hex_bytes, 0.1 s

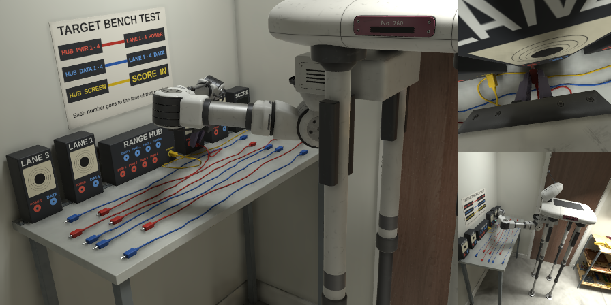R -153 553 1607, -34 90 28, 64 0 77, 15. Base. Camera 1450, -2 35 94, 100 7 0

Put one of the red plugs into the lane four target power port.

83280E8178098107F0FFF800800800
